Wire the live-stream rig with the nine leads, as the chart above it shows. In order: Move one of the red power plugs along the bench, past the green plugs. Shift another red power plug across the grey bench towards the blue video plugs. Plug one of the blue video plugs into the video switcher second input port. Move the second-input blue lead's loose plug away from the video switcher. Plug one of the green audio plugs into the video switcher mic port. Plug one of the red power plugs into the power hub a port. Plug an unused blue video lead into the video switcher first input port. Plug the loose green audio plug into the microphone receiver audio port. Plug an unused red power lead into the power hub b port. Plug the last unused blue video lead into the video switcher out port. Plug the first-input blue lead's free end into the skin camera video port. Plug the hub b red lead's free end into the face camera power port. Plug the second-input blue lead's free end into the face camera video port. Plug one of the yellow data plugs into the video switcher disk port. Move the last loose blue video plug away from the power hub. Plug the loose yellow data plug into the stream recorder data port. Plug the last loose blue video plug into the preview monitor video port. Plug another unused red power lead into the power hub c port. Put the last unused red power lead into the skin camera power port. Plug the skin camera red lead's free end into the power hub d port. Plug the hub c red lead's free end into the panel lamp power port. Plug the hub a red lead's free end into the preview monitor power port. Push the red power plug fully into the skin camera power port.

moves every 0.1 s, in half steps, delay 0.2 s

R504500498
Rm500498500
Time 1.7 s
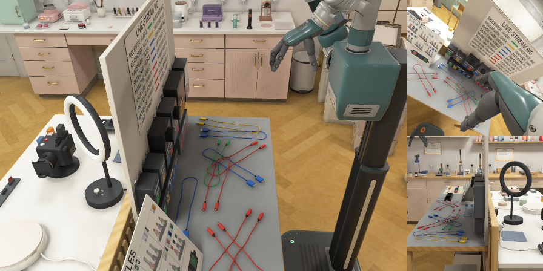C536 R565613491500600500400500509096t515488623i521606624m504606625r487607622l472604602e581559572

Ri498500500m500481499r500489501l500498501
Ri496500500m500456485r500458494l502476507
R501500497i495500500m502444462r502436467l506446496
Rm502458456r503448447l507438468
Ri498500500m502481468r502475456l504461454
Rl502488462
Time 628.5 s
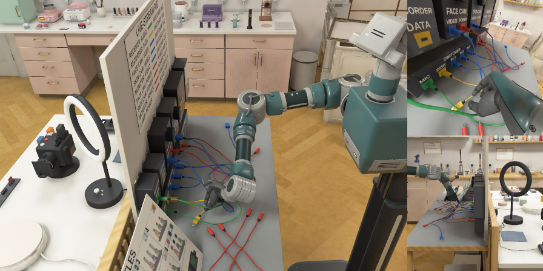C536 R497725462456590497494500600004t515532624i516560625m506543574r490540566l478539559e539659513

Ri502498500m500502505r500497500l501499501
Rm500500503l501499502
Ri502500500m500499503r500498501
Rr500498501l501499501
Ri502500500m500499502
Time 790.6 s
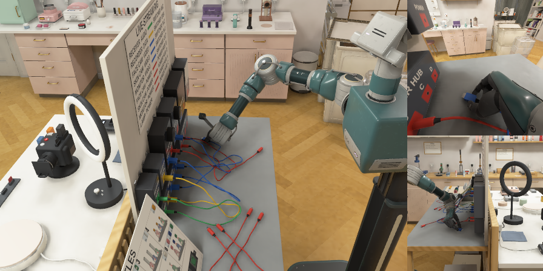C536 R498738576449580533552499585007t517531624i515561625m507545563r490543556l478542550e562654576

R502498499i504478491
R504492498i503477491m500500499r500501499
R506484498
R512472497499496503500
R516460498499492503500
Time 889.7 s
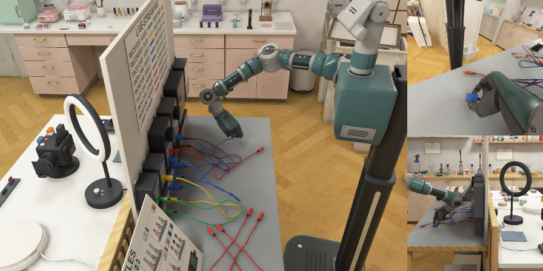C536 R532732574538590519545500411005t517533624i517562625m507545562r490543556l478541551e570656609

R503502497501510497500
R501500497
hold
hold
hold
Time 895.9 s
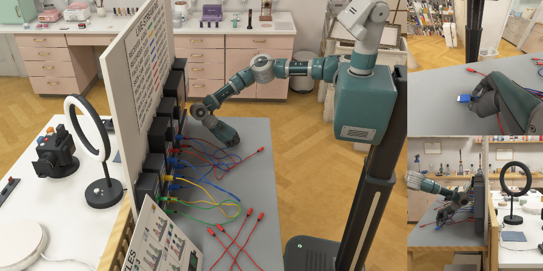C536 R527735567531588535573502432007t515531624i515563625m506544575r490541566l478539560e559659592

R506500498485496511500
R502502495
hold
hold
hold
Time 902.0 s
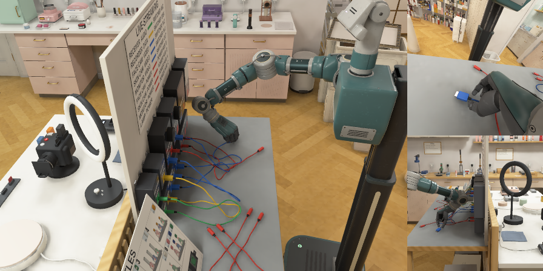C536 R525735571519596523581498442006t515532625i516562626m506544574r490540566l479539560e562658597

R504502500
R506502504
hold
hold
hold
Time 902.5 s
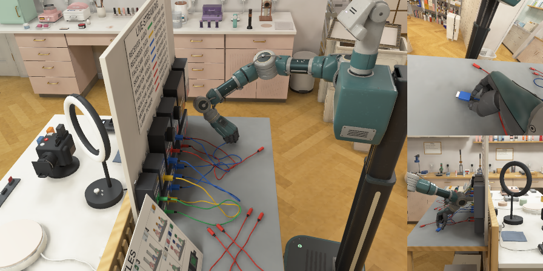C536 R525737572519596522578499437006t515532625i516562626m506544574r490540566l479539560e563659599

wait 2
R502498499499500498500t500505500i500495500
R502496499496500495500
Rt500503499i500498499
Rt501508498i501493498m500500499r500500499l500500499
Rt501513496i502488496m500500497r500500497l500500497
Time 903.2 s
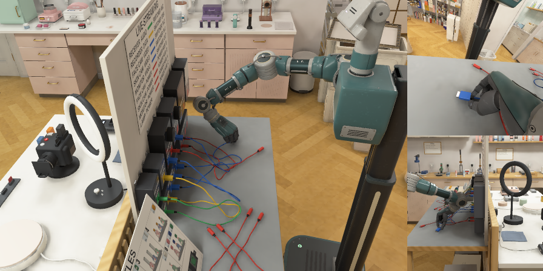C536 R525737573520596521578498437003t515534625i516560626m506544574r490540566l479539560e563660599

Rt501516495i502485495
Rt501511496i502490496m500500497r500500497
Rt501505499i501496499m500500497r500500497l501500498
Rm500500497l500501498
Rt500505498m500500497r500501498
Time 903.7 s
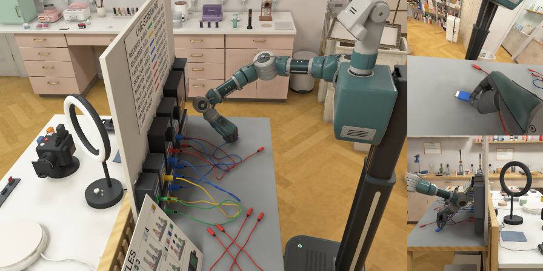C536 R525736573521596520578496437000t515540624i516555625m506544571r490540563l479539557e563660599

Rt500506498i500494498m500500497r500501498l500501498
hold
Rt500504499i500496499m500500498r499501498
Rt500503499i500497499r499501499
Rt500502499i500498499m500500501r500500501l500500501
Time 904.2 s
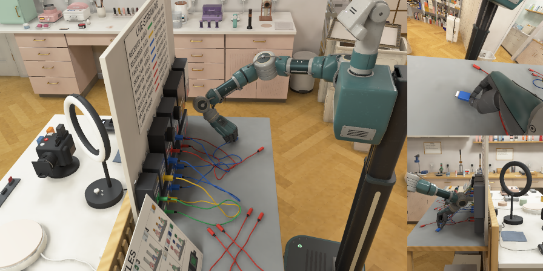C536 R525736573521596520578496437000t515540624i516555625m507544567r490541560l479541554e563660599

Rt500502500m500500502
Rt500502500i500499500m500500503r500499502l500499502
Ri500498500r500500502
hold
Rm500500501r500500501l501500501
R502494499m500500502r500500501
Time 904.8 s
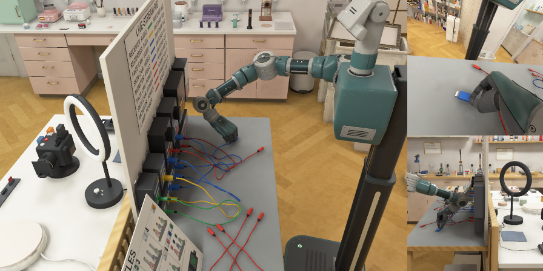C536 R525736573521596520578496437000t515541624i516555625m507544569r490541561l478540555e563660599

R502490499t500498500i500501500l501500501
R501488497r500500501
R503490497t500497500i500502500m500500504r500500502l500500502
hold
Rr500500502
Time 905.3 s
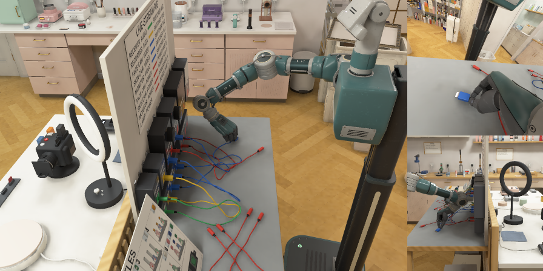C536 R525735573521596520578496437000t515540624i516554625m507544571r490541563l479540557e563659599

Rl500500501
Rr500499501
R504496498499498503500r500499501
R505486502495496509500l500499501
R507478506489496515500
R511478511486494519500
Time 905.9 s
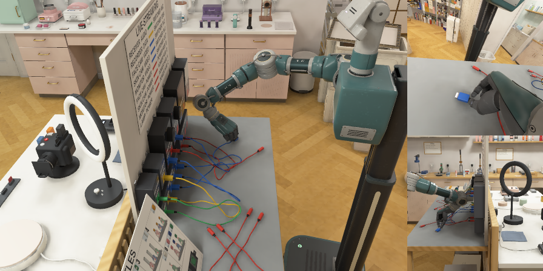C536 R526734573521596520578496438000t515538624i516556625m507544575r490540565l478540559e564659600

R514484512487492516500
R510488509491494510500
R506494504495496504500
hold
hold
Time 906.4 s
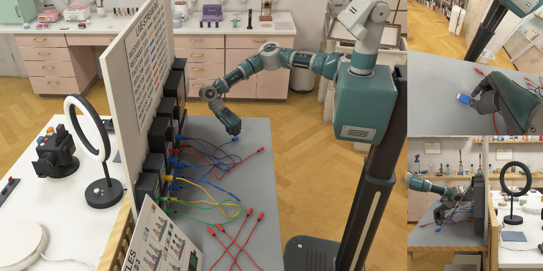C536 R527730575507599511582501442000t515538624i516556625m507544575r490540566l478539560e571654610

R501498497
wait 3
Rt500495501i499507502m499499503
Rt500481503i500522504m499500518
Rt500467503i502530503m498520540
Rt500461499i504534498m498553545
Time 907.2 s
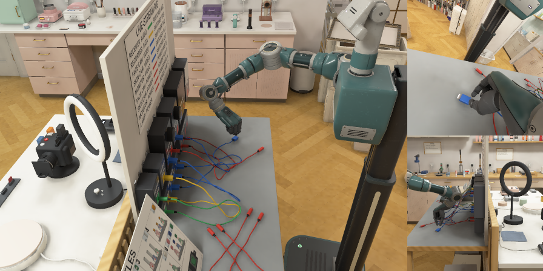C536 R527730576507599510582500443001t515535625i516560626m506543576r490540566l478539560e571654611

Rt501470497i506528496m501554531
Rt500480496i506518496m502538511
Ri504512496m502518500
Rm501510500
Rm500507500
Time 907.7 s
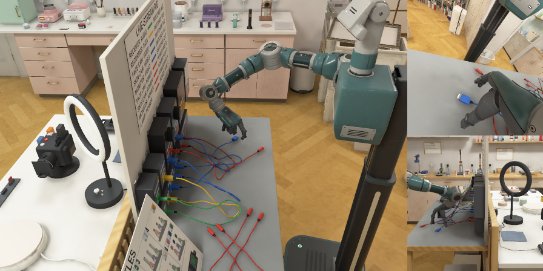C536 R527730576507599510582500443093t515491624i522600626m506598626r490540566l478539560e571654611

Rt500506501i501499499m500493500
R501500497t500512502i501493500m500488500
R501502497t500516501i501492499m500488500
Rt500513500m500489500
R504502498t500510500i500493499m500488500
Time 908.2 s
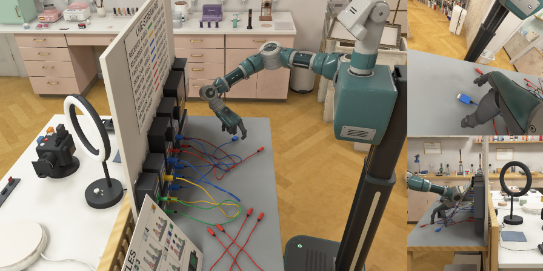C536 R527730576507599510582500443089t515494624i523598627m506598625r490540566l478539560e571654611

Rt500511500i500489500m500488500
Rt500513500i500487500m500488500
R501500497t500511500i500488500m500488500
R501502497t500509500i500488500m500488500
R501502497t500509500i500489500m500495500
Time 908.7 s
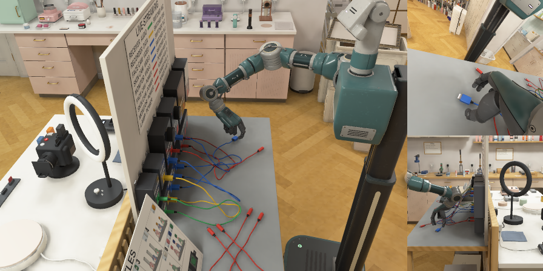C536 R528730576507599510582500443049t515515625i524580625m506578625r490540566l478539560e571654611

R501502497t500502500i500495500m500495500
Rt500503500i500496500m500498500
R501500497
R501500497t501510498i499494499m500495498r500500498l501501498
R501502497t500501500i500499500m500499500r499500500l501500500
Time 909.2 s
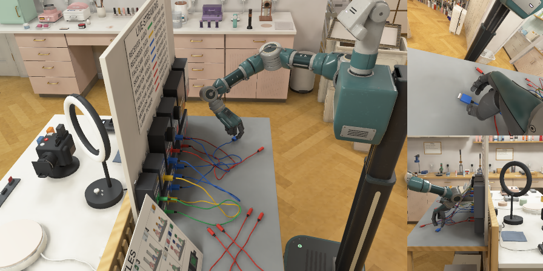C536 R527731576507599510582500443030t515523625i524569625m506568625r490540566l478539560e571655610

Rt500501500i500501500r500500501
R501502497t500497501m500502501r500500501l500500501
Rt500499500
R503502497m500501500
hold
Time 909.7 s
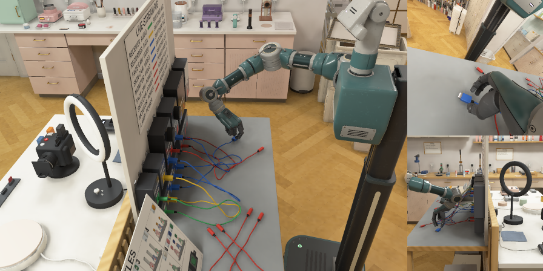C536 R527732576507599510582500443026t515526624i524568625m506567625r490540566l479539560e571655610

R502502499
hold
hold
R503500497
R503502497
hold
